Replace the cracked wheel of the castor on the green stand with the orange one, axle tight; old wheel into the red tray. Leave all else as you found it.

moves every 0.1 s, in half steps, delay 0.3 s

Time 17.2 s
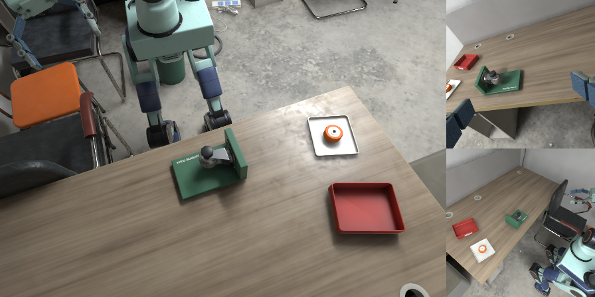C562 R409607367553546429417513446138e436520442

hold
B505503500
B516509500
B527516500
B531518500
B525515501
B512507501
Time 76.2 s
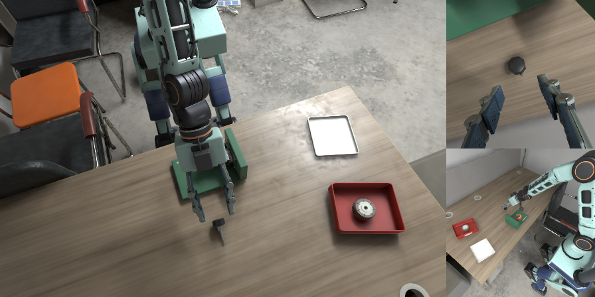C562 R490655291516580441597500526056e465533388

R499544493
R500536496
R502526496e521516486
R501512498e515510494
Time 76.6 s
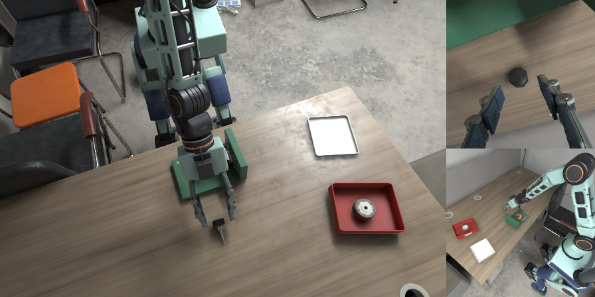C562 R490665289516580442596500527056e471539382

Re505502498
R498500499502500501500
R498500499502500501464
R500500500
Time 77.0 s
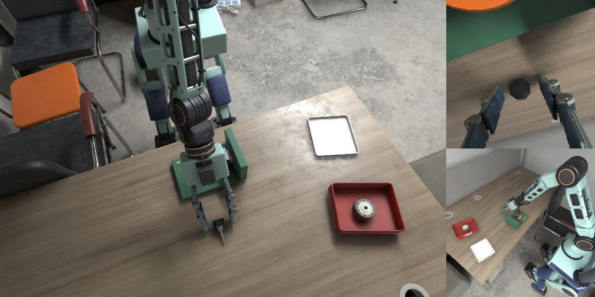C562 R490668289516580442596500527055e474541380

hold
hold
hold
hold
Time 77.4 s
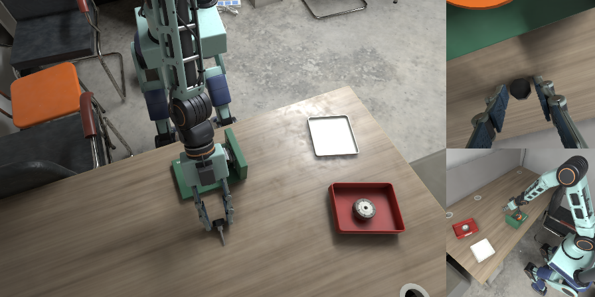C562 R490668289516580442596500527035e473541380

hold
hold
R500474500499498502500
R500448504499494506500
R500432525496476523500
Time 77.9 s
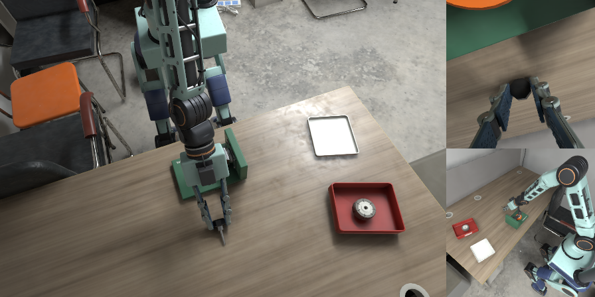C562 R490668289516580442596500527030e473541380

R499434543493456542500
R502440558493440555500
R501450564492432564500
R499456568492428569500
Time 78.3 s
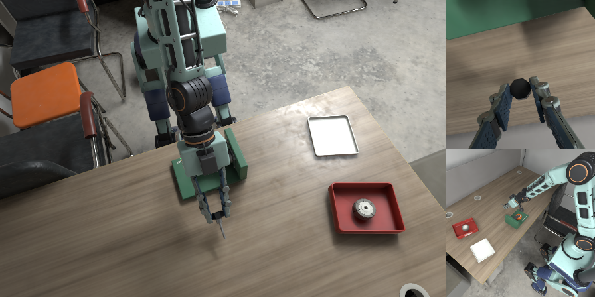C562 R490657292514580442591512539030e470535386

R502460572496426571500e476472569
R501464573499426572500
R498468574501426573500
R501472578504424573500
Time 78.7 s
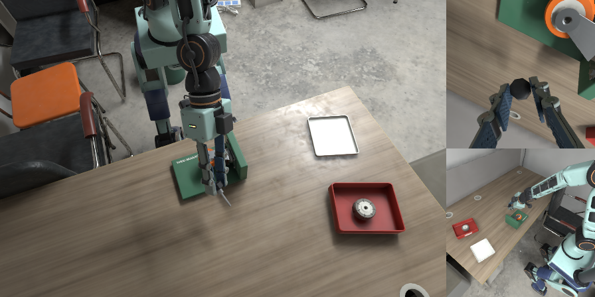C562 R490646306505581441545550574030e471527404

R502474581506424572500
R502478581510424574500
R503480579511426572500
R502482576514432567500
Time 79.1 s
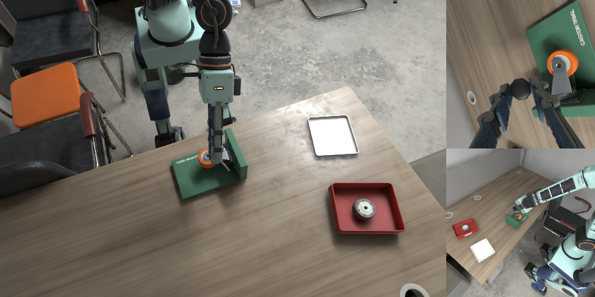C562 R490638325494580441461553575030e461521421

R501484569513440560500
R502490551512454545500
R501494535511468531500
R499498518507484517500
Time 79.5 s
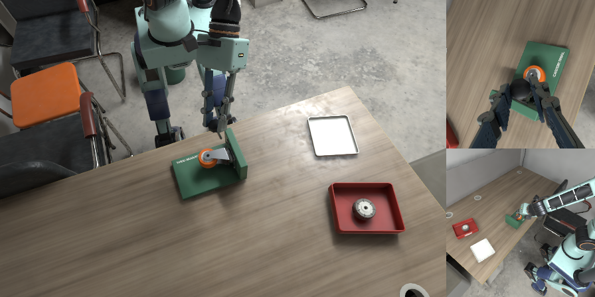C562 R490634339485579441415520548030e456520428

hold
R500502500
hold
R500500496
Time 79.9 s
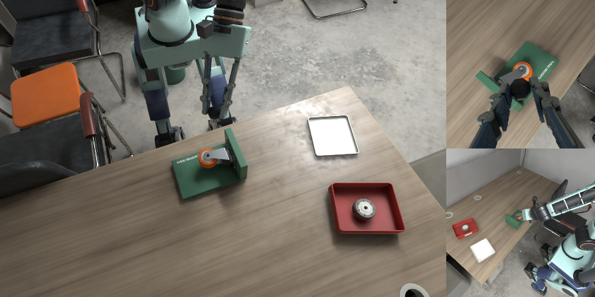C562 R490633346481579441405500530030e454520432

R493500476
R484500455
R480502441
R479504438
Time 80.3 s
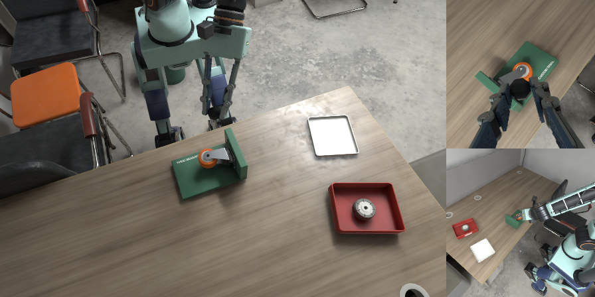C562 R490633343481579441405500530030e455520431

R482512449
R488520464
R494528481
R498532495
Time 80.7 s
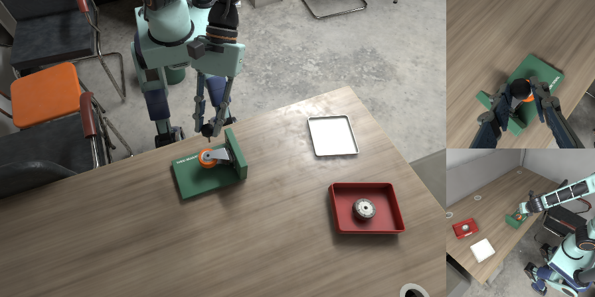C562 R486634332481579442405500530030e458520426

R500528500
R499522502
R499518502
R500518500
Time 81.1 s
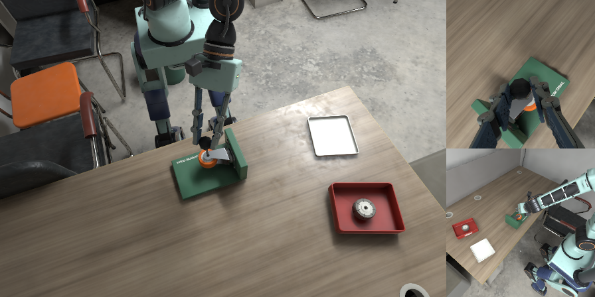C562 R485640329481579441405500530030e462522420

R501522498
R500524500
R500522500
R500520500
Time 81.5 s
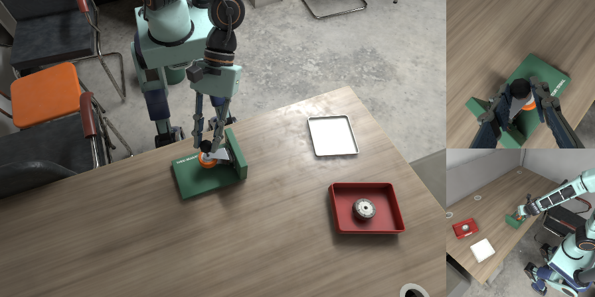C562 R485644329481579441405500530030e464522417

R500518500
R500514500
R500508500
R501502498
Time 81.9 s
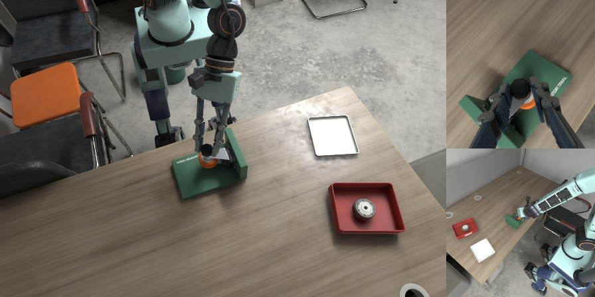C562 R485649329481579441405500530030e467523414

hold
hold
R501502498500500500513
hold
hold
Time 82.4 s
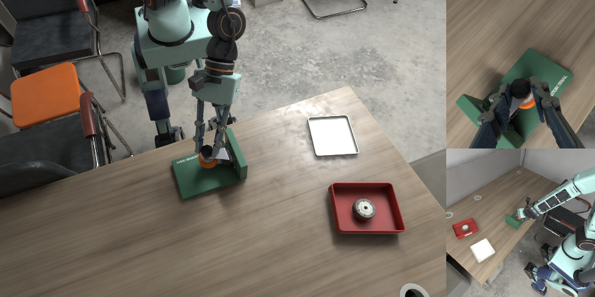C562 R485650329482579441405500530030e468524413

hold
hold
hold
R499500502505494498500
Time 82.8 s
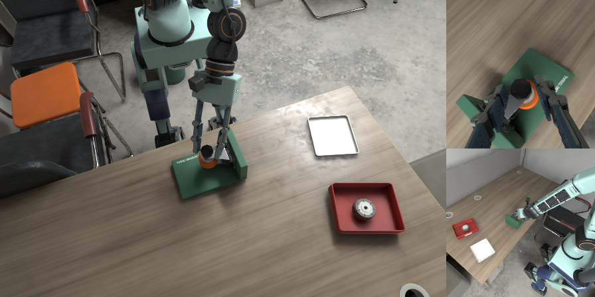C562 R485650329482579441405500530043e468524412

R497500501518482496500
R496500500526474494500
R496498498526472494500
R497498496525472496500e465498490
R499500497524472497500
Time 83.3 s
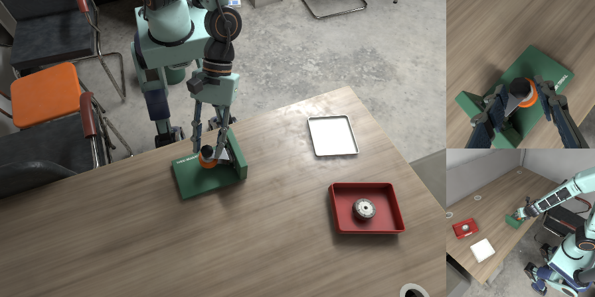C562 R484650329486583445403499524043e466523413

R499502497528470499500
R502502496533464502500
R502502496538462502500
R504500497538460505500
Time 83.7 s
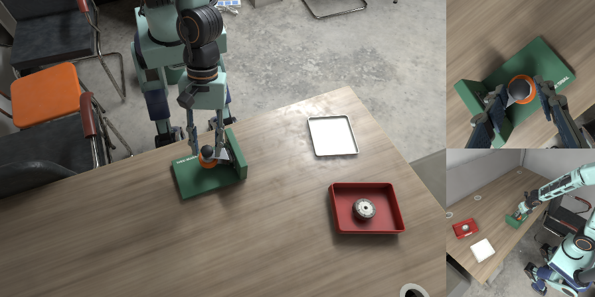C562 R484650328498592460400500505043e459523412

R503500499536462506500e477526433
R501504498528468506500e471528436
R499502497518480505500e472524455
hold
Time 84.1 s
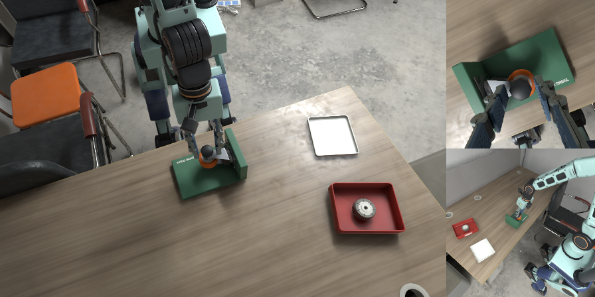C562 R484650327503599485403499477043e454526401

R500500500
hold
hold
R498498499
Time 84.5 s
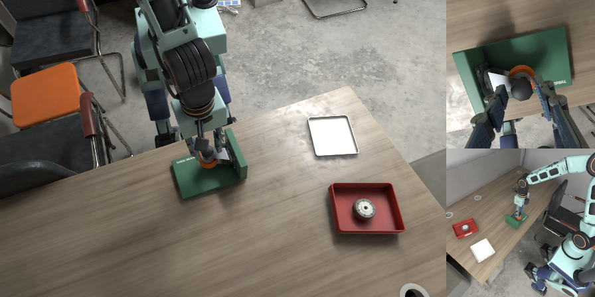C562 R484650327500600500407500462043e450531391

R497498496500498500476
hold
hold
hold
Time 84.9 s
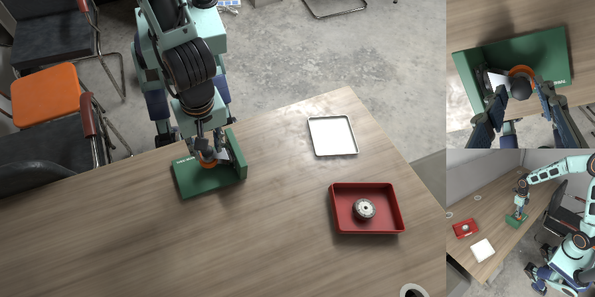C562 R484650327500600500407500462043e450531391

hold
hold
hold
hold
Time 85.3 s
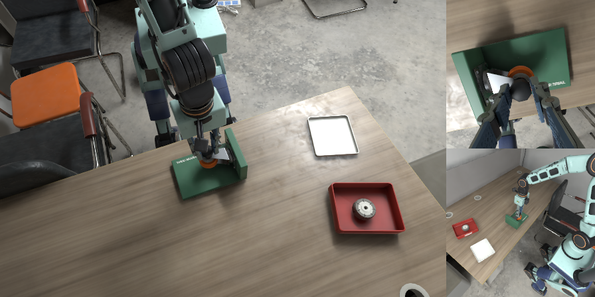C562 R484650326500600500408500461030e450531391

R500500500500548500500
R500502500500596500500
R500502500500614500500
R500502500500614500500
R500502500500614500500
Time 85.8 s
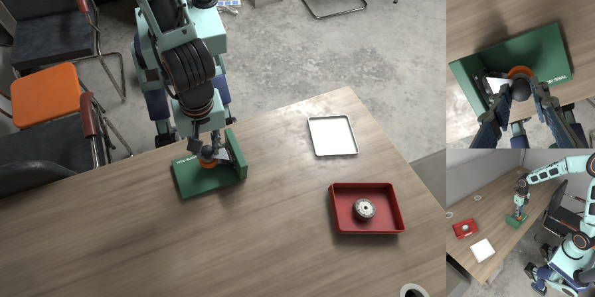C562 R484650326500600500401500485030e450531391

R500502500500614500500
R500502500500612500500
R500502500500614500500
R500502500500614500500
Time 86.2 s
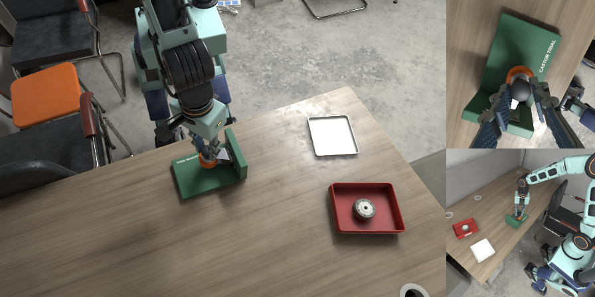C562 R484650326500600500423500564030e455530393

R500502500500614500500
R500502500500614500500
R500502500500614500500
R500502500500614500500
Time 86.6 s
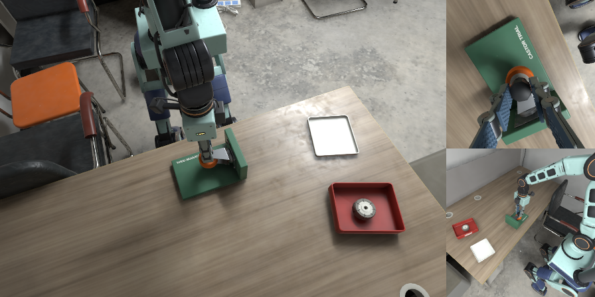C562 R484650326500600500509500600030e460529394

R500502500500614500500
R500502500500614500500
R500502500500612500500
R499502502500614500500
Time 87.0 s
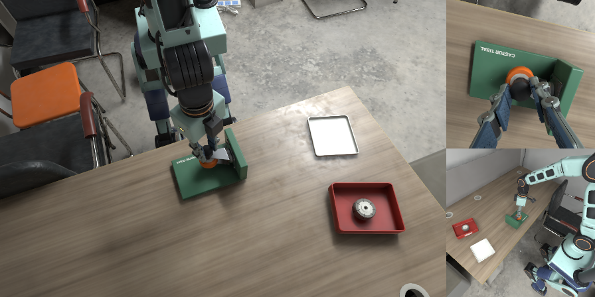C562 R484650326500600500574500567030e463529395

R499502502500614500500
R500502500500614500500
R500502500500612500500
R500502500500612500500
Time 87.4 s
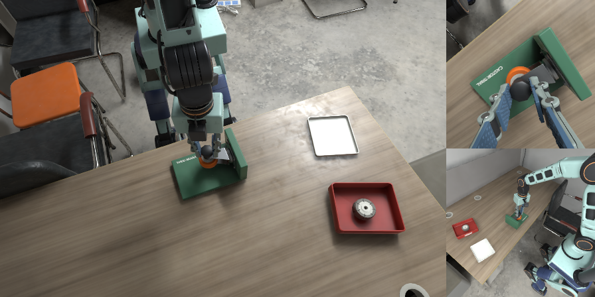C562 R484650326500600500597500477030e468530396

R500502500500614500500
R500502500500614500500
R500504500500612500500
R500504500500612500500
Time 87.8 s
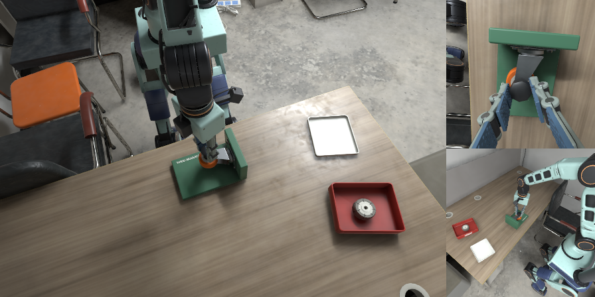C562 R484650326500600500547500412030e472530397

R500502500500614500500
R502502501500614500500
R502502501500614500500e535506508
R500502500500612500500
